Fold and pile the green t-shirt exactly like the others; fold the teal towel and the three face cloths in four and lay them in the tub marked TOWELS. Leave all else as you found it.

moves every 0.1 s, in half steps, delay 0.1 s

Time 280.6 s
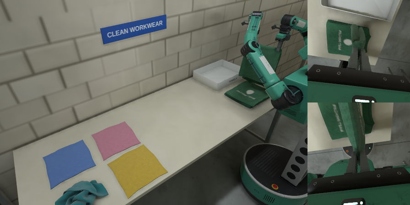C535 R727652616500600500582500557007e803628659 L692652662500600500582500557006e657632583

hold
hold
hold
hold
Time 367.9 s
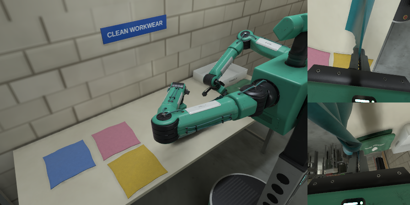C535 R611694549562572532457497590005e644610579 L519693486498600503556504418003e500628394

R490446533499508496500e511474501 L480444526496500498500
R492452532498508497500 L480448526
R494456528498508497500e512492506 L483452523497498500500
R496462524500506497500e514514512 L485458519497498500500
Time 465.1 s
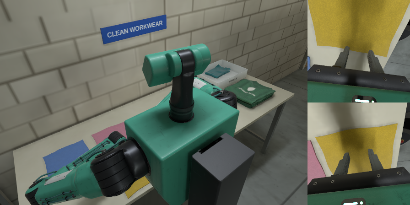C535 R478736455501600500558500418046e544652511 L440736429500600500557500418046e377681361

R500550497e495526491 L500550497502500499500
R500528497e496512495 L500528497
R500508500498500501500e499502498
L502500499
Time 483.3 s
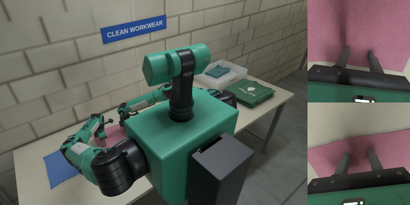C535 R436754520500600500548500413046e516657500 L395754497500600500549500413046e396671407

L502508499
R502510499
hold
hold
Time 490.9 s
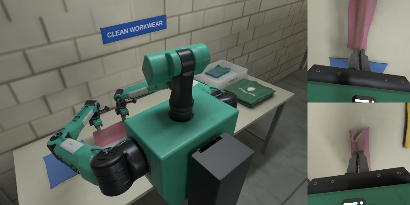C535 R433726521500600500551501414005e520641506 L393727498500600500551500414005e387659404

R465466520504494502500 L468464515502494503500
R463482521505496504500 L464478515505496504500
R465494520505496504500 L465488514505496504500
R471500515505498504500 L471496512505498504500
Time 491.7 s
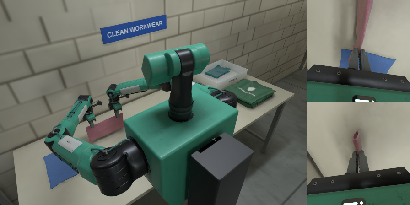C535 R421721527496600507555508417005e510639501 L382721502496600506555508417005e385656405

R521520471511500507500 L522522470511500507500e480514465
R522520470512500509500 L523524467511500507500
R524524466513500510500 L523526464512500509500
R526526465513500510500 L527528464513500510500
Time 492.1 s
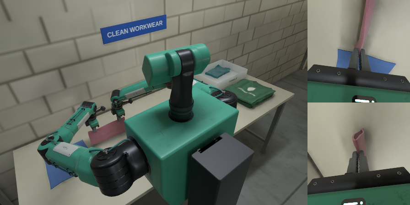C535 R425726522490598515555518418005e517638505 L386726496490598514555517418005e380659396

R526528462513500510500 L527528464513500510500
R527528464513500510500 L527530464515500509500
R526530462513500510500 L527532464515500509500
R526532462515500509500 L527532464516500511500
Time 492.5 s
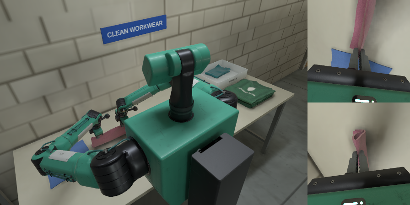C535 R431732514483596524553530421005e522638508 L392732489483596524554529421005e377664386

R526532465516500511500 L526532465514500512500
R524532466516500511500 L523532464514500512500
R525532468515500509500 L524532466516500511500
R524530469515502509500 L524530469515500509500
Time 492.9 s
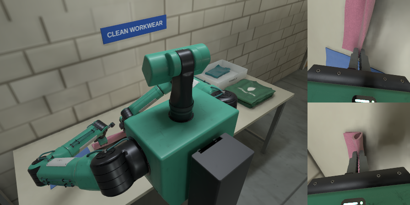C535 R436739507476591534551542425005e525641508 L397739481476591534551542425005e375669378

R521528471514502512500 L522528473513502510500
R519528472514500512500 L519528475513502510500
R518526478512500509500 L516526478512500509500
R515524481512500509500 L514524479512500509500
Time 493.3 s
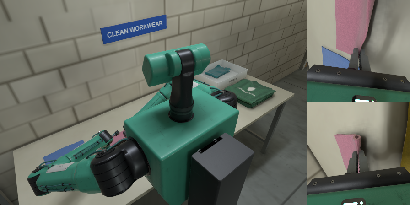C535 R440746501469585544547553429004e527648507 L401746475470585543547553429005e376675371

R512522486511500507500 L512522483512500509500
R509518488509500505500 L510518487511500507500e507514492
R507510492 L507510492
R503502498504500502500 L503502498
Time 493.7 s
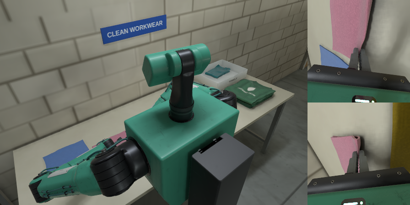C535 R442751497465580550544560434004e527654506 L404751472465579550544561434005e378679368

R502500499501500502500
hold
hold
hold
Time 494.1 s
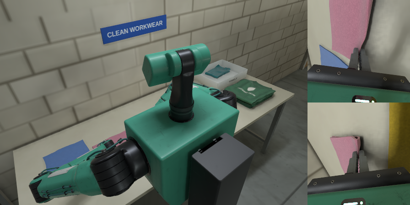C535 R442752497465579550544562434005e527655506 L404752472465579550544561434005e378679368

R503498500
hold
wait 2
R502496499500500500518 L502496499500500500517
R502494499e493492501 L502494499
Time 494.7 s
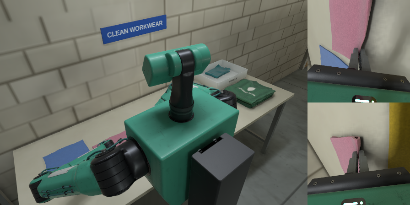C535 R443752497465579550544561434009e528655506 L404752472465579550544561434005e378679368

R502492499 L502494499
R502492499 L502494499
R503490498 L503490498
R506486495 L505486494
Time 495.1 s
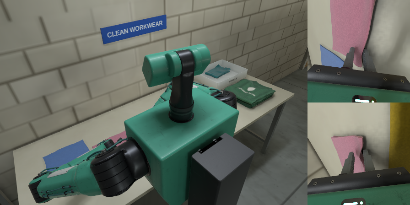C535 R443750497465579550544561434023e527653506 L404751472465579550544561434022e377679368

R510478490 L509476488
R512470486 L511470484
R509478488 L507478489
hold
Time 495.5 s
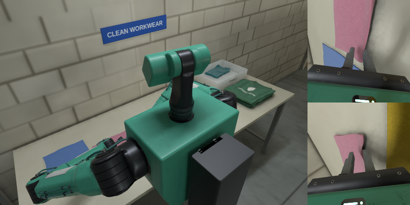C535 R444746495465579550544561434023e528651507 L405746469465579550544561434022e376678366

hold
hold
hold
hold
L504498499
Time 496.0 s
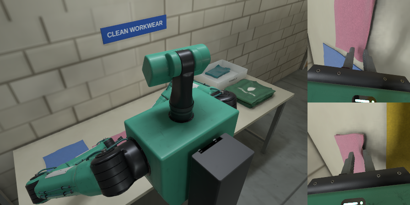C535 R444746495465579550544561434023e528651507 L405746469465579550544561434022e376677366

L504498499
hold
hold
R507480492500500500537 L505480494500500500538
R512464486500498500500 L509462488500498500500
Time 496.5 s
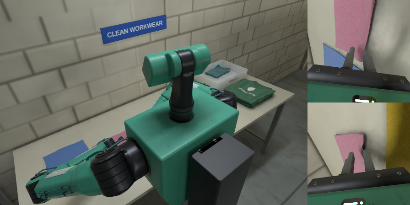C535 R444746495465579550544561434023e528651507 L406746469465579550544561434022e376677366

R516460485499494496500 L510458490498494497500
R520468487497490492500 L508468497495488491500
R524476492494488489500 L504476505495486486500
R525484493493484488500e510462510 L502484509492484486500
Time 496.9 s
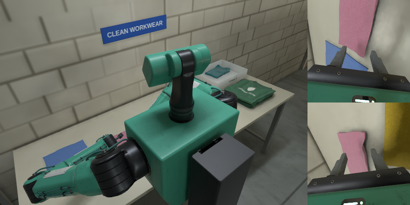C535 R447738492465580548548559436060e531645509 L407738468466581548549559435060e375675366

R525488493493482485500 L501488512492482486500
R528490494492482483500 L501490514493480485500
R529492492492480483500 L498492514492478483500
R528492494492478483500 L499492516491478482500
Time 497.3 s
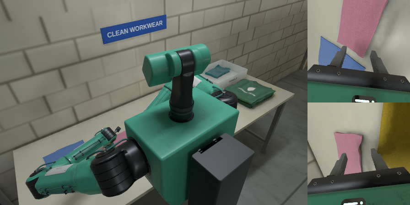C535 R453736491469587539562550439060e533637512 L407736470469587539563549440060e376675370

R529494492491476482500 L501492517491476482500
R531494494490476480500 L501494517491476482500
R532494495491476482500e514478505 L502496519491474482500e513498533
R531496494492474483500e522492506 L502496519492472483500
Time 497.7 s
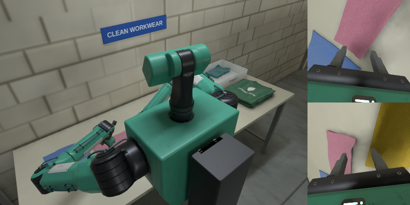C535 R459735489475593528577537448060e536630513 L407735474476593528579535449060e378676376

R529498492492472483500e518498504 L503496520492472483500
R529498492494470482500e518502504 L505498519492470483500
R528500491495470484500e518506504 L504498522495468486500
R527502489495468486500e515500503 L506502521496468488500
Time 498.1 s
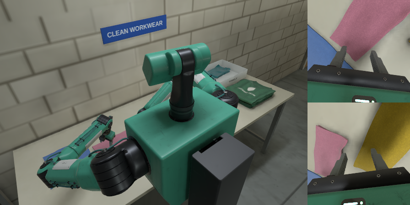C535 R465734488483597518590523464060e541628514 L407735479484597517592521466060e381676382

R524502489496468488500e507492502 L506502521496468488500
R523502490496468488500e506502501 L509504521496468488500
R521504488496466488500e514518502 L509504521497466492500
R521506488495466491500 L510504520497466492500
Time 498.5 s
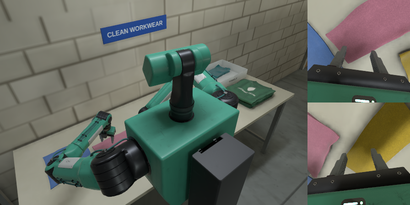C535 R470735486489599511598513486060e543628515 L408736484490599510599511488060e386678388

R519506488497468492500 L512504519497468492500
R516504488498468494500 L509504518498470494500
R515506486498470494500 L509506518499470496500
R516508488498470494500e506510501 L509506518499470496500
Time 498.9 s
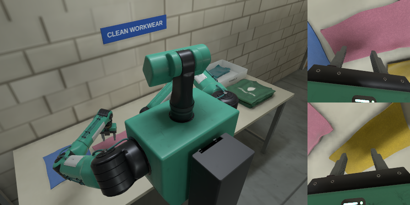C535 R474737484493600506599507511060e545629515 L410737488493600506599506512060e391680394

R515506491498472494500e514520502 L509504515496472495500
R515506491498474494500e508514501 L509504515496474495500
R513506490498474497500e503506500 L509506515499474496500
R510504490498474497500 L508504514500476497500
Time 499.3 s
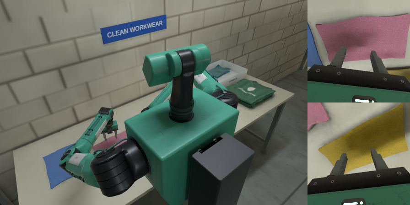C535 R477738482496600503595503531060e547632515 L412739492496600502594503533060e396681399

R510504490499478496500 L506504511499478498500
R510504490499480496500 L509502511498478497500
R511504491498480497500 L507502509499480496500
R508502494499484498500 L507502509500484497500
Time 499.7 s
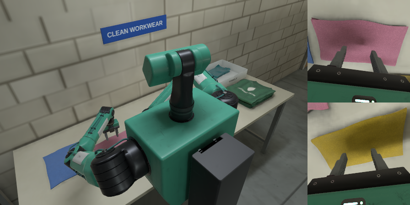C535 R479740480499600501588501547060e546631515 L414740495499600500587501549060e400682402

R505500496499490498500
L502500499500498500500
hold
L500498497
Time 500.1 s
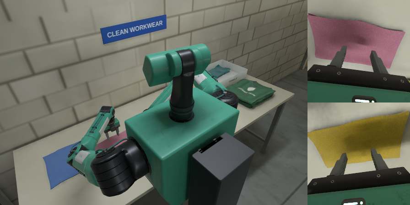C535 R480740480500600499584500555060e546631515 L415740497500600500583500555060e402682404

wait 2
R499498496 L499498498
hold
L499496498
R500500497
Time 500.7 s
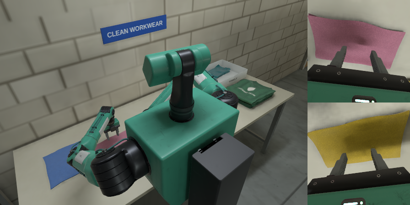C535 R480740480500600499584500554060e546631515 L414740497500600500583500555060e402682404

hold
hold
R500516500 L501516494500498500500
R498532504e500536497 L501532492
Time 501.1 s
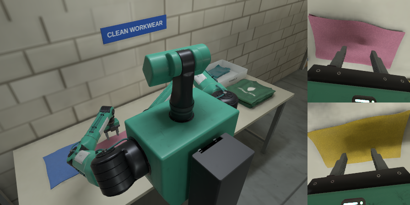C535 R480741480500600499584500554060e546631515 L414740497500600500583500556060e402682404

R498540504e506554495 L501540489500498500500
R498540504e504546495 L499536493500498500500
R500538500 L501534494
R500532500 L502530496
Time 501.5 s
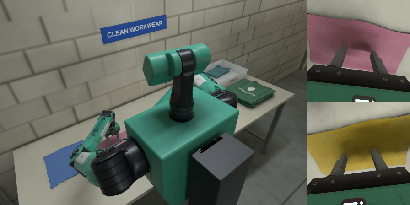C535 R480750481500600499584500555060e546640514 L414749496500600500582500557060e403684403

R500524500 L500524497
R500516497 L500516497
R500510497 L500510497
R500508497
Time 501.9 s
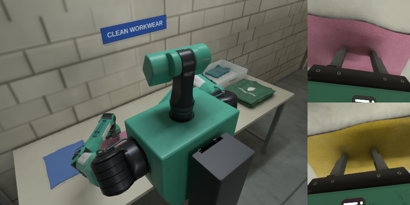C535 R480754481500600499584500555059e545643513 L415753496500600500582500557060e405686403

L500508497
R500508497500500500500
hold
hold
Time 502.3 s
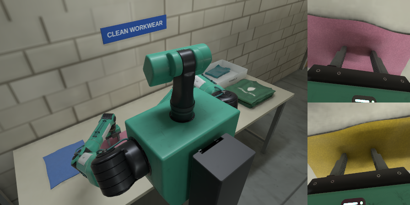C535 R479754481500600500584499555059e545644513 L415753496500600500582500557060e405686403

R500508497498500501497 L500508497500498500497
hold
R502508499500500500497 L499508496500500500497
hold
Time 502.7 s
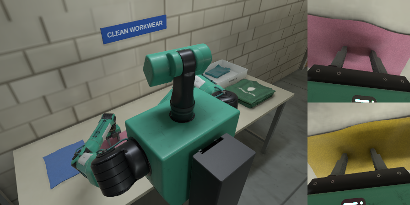C535 R479754481500600500584500555054e545644513 L415753496500600500582500557055e406686403

R502508499498500501497 L499508496500500500497
hold
R502508499500502500497 L499508496498500501497
hold
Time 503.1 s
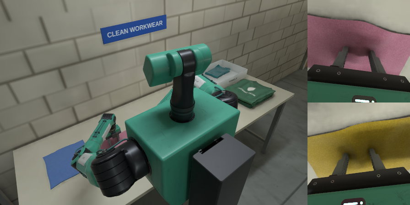C535 R479754481500600500584500555050e545644513 L415754496500600501582500557050e405686403

R502508499500500500497 L499508496499500498497
hold
R503508498498500501497 L499508496500500500497
hold
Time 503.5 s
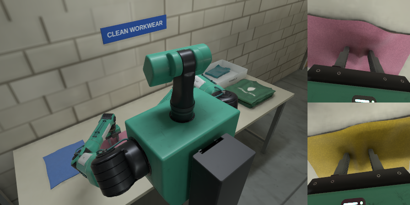C535 R479754481500600500584500554045e545644513 L414753496500600500582500557045e405686403

R502508499500500500497 L500508497500500500497
hold
R502508499500500500497 L499508496498500501497
hold
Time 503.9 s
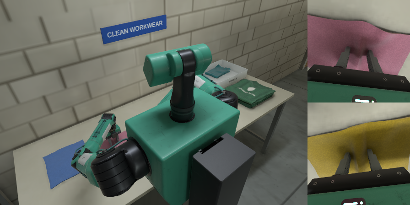C535 R479754481500600501584500555040e545644513 L415753496500600501582500557040e405686403

R503508498498500501497 L499508496499498498497
hold
R502508499500500500497 L499508496500500500497
hold
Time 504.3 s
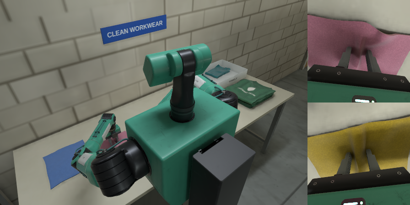C535 R479754481500600500584500555035e545644513 L414753496500600500582500557035e405686403

R500508497499502498497 L499508496500500500497
hold
R502508499500500500497 L500508497500500500497
hold
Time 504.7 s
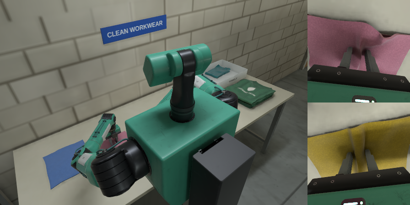C535 R479754481500600500584500554030e545644513 L414753496500600501582500557030e405686403

R503508498500500500497 L499508496497500500497
hold
R503508498498500501497 L500508497500500500497
hold
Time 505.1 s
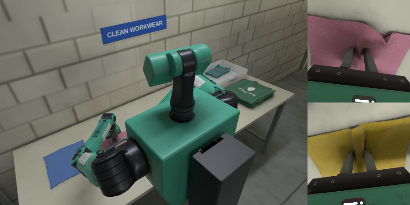C535 R479754481500600500584500555025e545644513 L414753496500600500582500557026e406686403

R502508499500500500497 L499508496500500500497
hold
R502508499499500498497
hold
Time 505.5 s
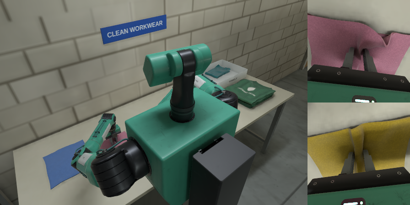C535 R479754481500600500584500555021e545644513 L414753496500600500582500557024e405686403

hold
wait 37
R502508499500500500494 L499508496500498500494
hold
R503508498500500500494 L499508496500500500494
